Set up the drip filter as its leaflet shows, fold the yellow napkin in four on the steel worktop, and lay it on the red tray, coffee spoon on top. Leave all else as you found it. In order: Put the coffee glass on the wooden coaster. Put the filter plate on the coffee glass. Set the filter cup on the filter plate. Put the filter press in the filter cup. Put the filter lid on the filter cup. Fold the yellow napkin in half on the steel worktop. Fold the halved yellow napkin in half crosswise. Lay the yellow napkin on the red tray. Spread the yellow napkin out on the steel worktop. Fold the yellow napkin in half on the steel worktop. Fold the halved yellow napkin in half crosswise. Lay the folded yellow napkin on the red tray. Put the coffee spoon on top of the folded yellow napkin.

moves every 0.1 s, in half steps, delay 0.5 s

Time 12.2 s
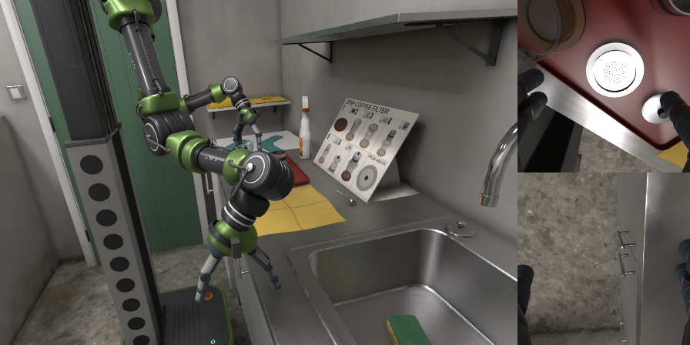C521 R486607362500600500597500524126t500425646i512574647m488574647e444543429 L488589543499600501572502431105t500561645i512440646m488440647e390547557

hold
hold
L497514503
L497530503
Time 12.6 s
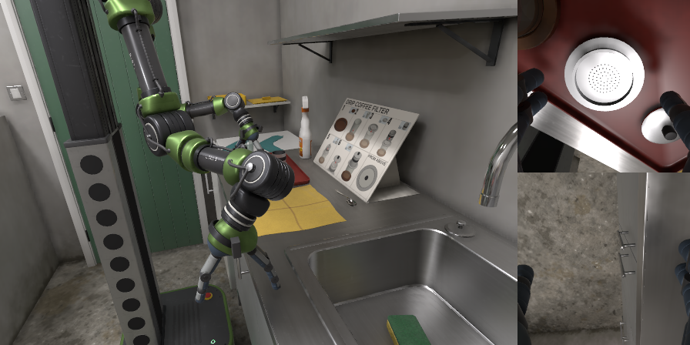C521 R486607362500600500597500524126t500425646i512574647m488574647e444543429 L488603539498600501572502431105t500561645i512440646m488440647e390547557

L497542503
L499542503
L499532503
hold
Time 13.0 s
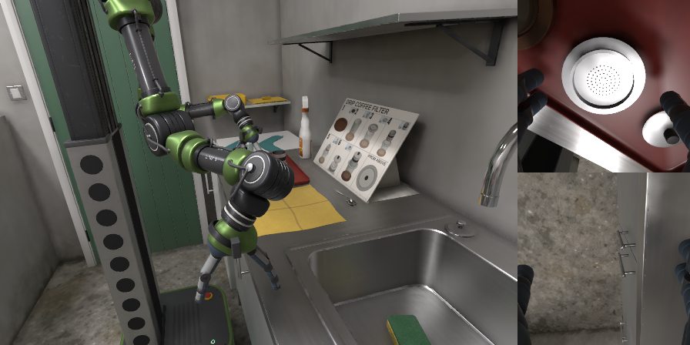C521 R486607362500600500597500524126t500425646i512574647m488574647e444543429 L488603539499600501572502431105t500561645i512440646m488440647e390547557

hold
hold
hold
Lt500496500i500505500m500503499
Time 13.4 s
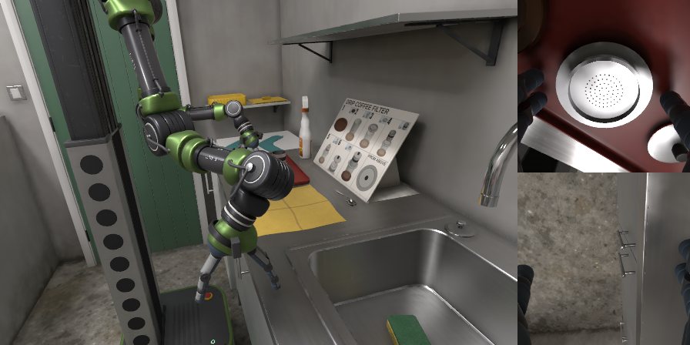C521 R486607362500600500597500524126t500425646i512574647m488574647e444543429 L488610539499600501572502431105t500561645i512440646m488440647e390547557

Lt500495500i500506500m500504500
Lt500494500i500506500m500505500
Lt500494500i500507500m500506500
Lt500493501i500507501
Lt500493501i500507501m500506501
Lt500493501i500507501m500507501
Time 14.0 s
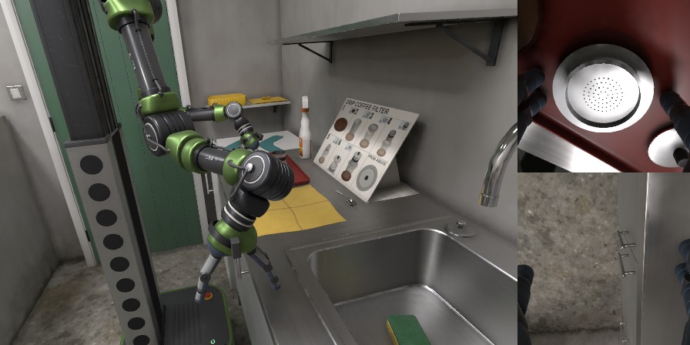C521 R486607362500600500597500524126t500425646i512574647m488574647e444543429 L488611539499600501573501431100t500560645i512443646m488441646e390547557

hold
Lt500494500
Lt500494500i500505500m500505500
Lt500494500i500505500m500505500
Lt500498500i500501500m500505500
Lm500506500
Lt500496501i500503501m500502501
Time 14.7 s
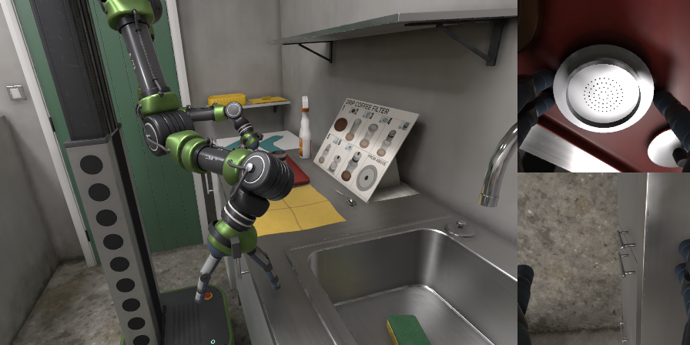C521 R486607362500600500597500524126t500425646i512574647m488574647e444543429 L488611539499600501573501431088t500554645i512449647m488448647e390547557

Lt500492501i500505501m500504501
Lt500490501i500506501m500505501
L494504502i500507500
L494488502m500506500
L494468502
L497436503
L497410505
L495390516
L491382532500498500500
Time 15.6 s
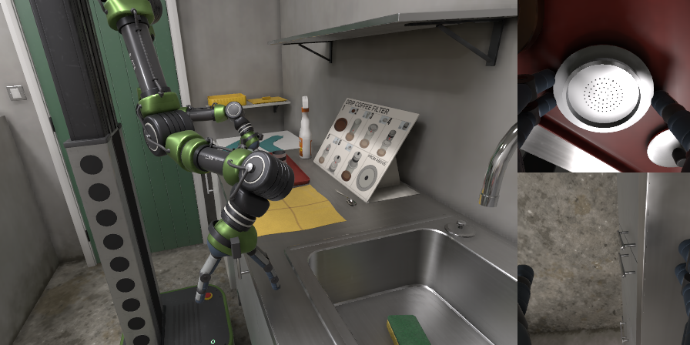C521 R486607362500600500597500524126t500425646i512574647m488574647e444543429 L488610539499600501573501431084t500552645i512450647m488450647e390547557

L488396561
L482420583
L481454586
L483478572
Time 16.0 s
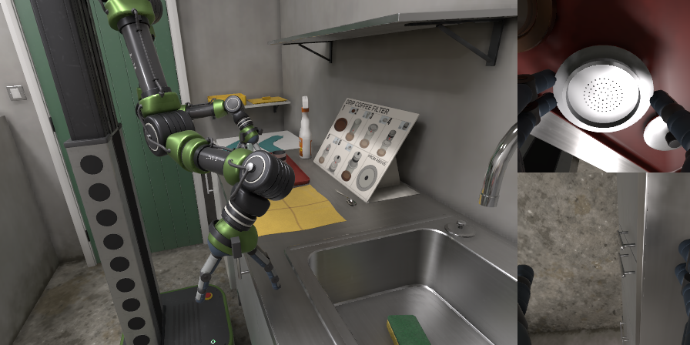C521 R486607362500600500597500524126t500425646i512574647m488574647e444543429 L488600540499600501572501431084t500551645i512450647m488450647e390547557

L489494545
hold
L497500509
hold
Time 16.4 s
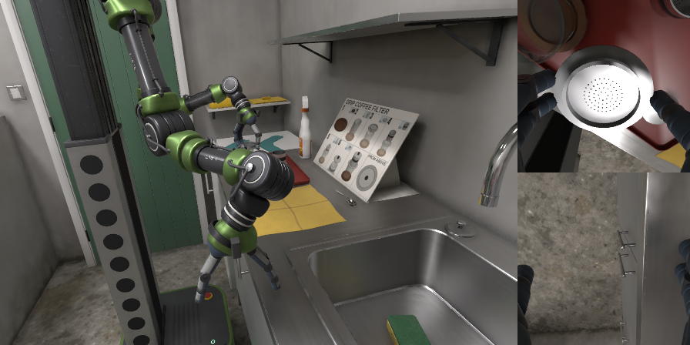C521 R486607362500600500597500524126t500425646i512574647m488574647e444543429 L486584549499600501573501432084t500551645i512450647m488450647e390547556

hold
hold
hold
L493500519
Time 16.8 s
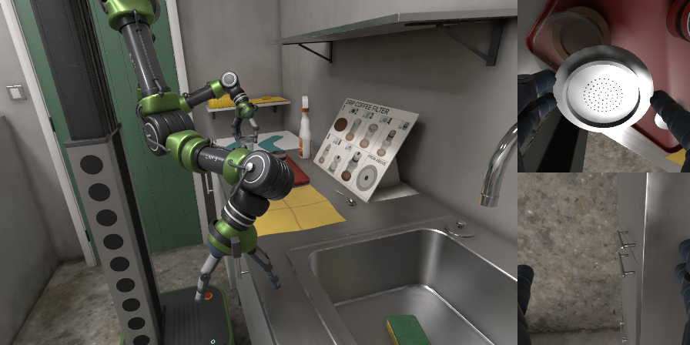C521 R486607362500600500597500524126t500425646i512574647m488574647e444543429 L485583556499600501573501432084t500551645i512450647m488450647e390547555

L491502538
L488504556
L488508561
L490516549
L493522532
L494528514
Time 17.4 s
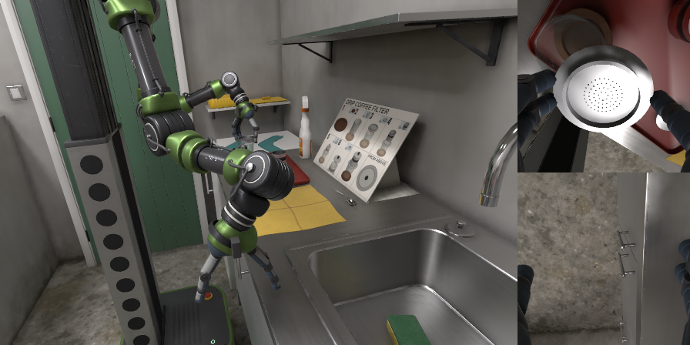C521 R486607362500600500597500524126t500425646i512574647m488574647e444543429 L485583558499600501573501432084t500551645i512450647m488450647e390547555

L495528506
L496520501
hold
hold
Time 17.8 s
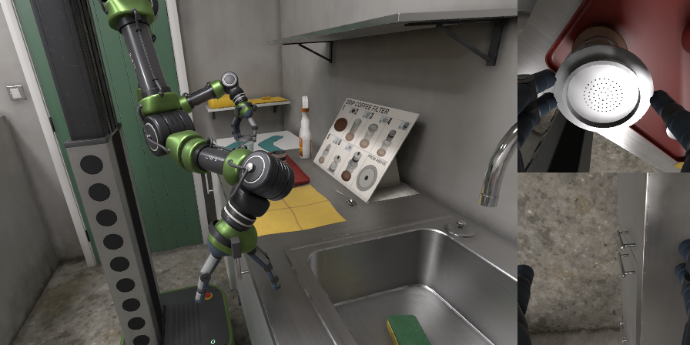C521 R486607362500600500597500524126t500425646i512574647m488574647e444543429 L483584566499600501573501432084t500551645i512450647m488450647e390547554

L499500503
hold
hold
hold
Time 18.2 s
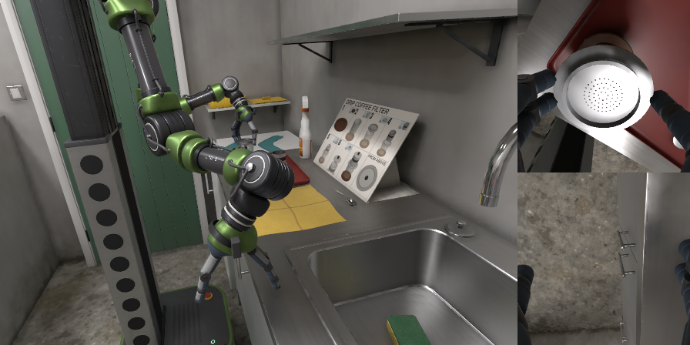C521 R486607362500600500597500524126t500425646i512574647m488574647e444543429 L483589568499600501573501432084t500551645i512450647m488450647e390547554

Lt500494500i500505500m500505500
Lt500498500i500502500m500502500
Lt500501500i500499500m500499500
Lt500502500i500498500m500498500
Lt500503500i500496500m500496500
Lt500504500i500495500m500495500
Lt500504500i500495500
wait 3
L498496501
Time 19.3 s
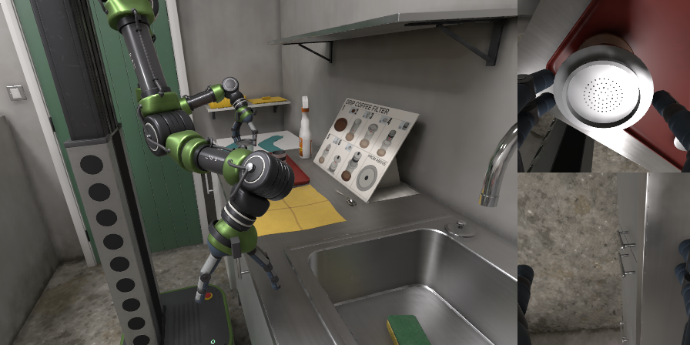C521 R486607362500600500597500524126t500425646i512574647m488574647e444543429 L483589568499600501573501432090t500554645i512448647m488447647e390547554

L498482501
L504466499
L527456487
L556456472
L585470458
L603484448497500499500
L610498444
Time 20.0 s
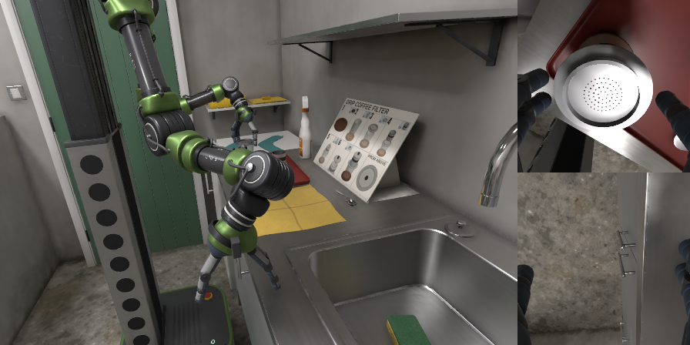C521 R486607362500600500597500524126t500425646i512574647m488574647e444543429 L483588568499600501573501432096t500557645i512444647m488444647e390547554

L612506443
L605518446
L592530452
L565540467499502496500
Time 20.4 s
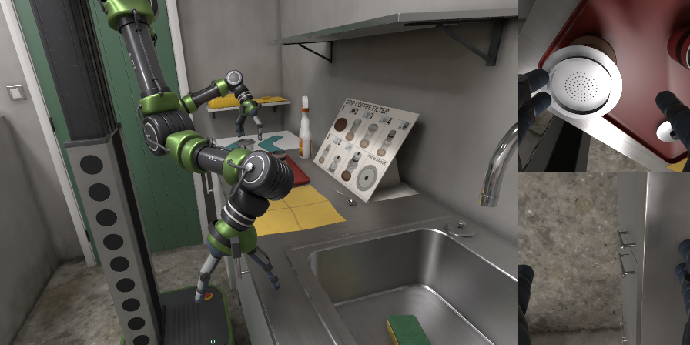C521 R486607362500600500597500524126t500425646i512574647m488574647e444543429 L491582564499600501573502432096t500557645i512444647m488444647e397548556

L538542482
L517530493
L506516498499500498500
L500504500
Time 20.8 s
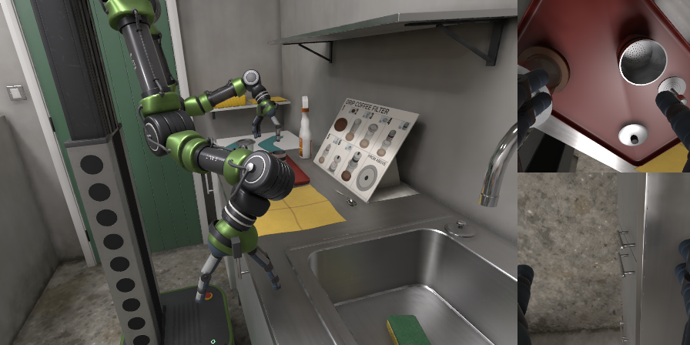C521 R486607362500600500597500524126t500425646i512574647m488574647e444543429 L509583555499600500573501432096t500557645i512444647m488444647e413546558

hold
hold
L498514501t500495500i500504500m500504500
L496532501t500494500i500505500m500505500
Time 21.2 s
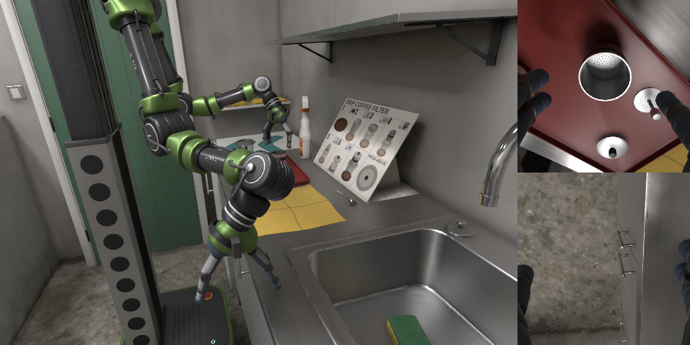C521 R486607362500600500597500524126t500425646i512574647m488574647e444543429 L519590550500600500573500431096t500557645i512444647m488444647e420545558

L496548501t500494500i500505500m500505500
L496554501t500494500i500505500m500505500
L498552501t500494500i500505500m500505500
L498546501t500494500i500505500m500505500
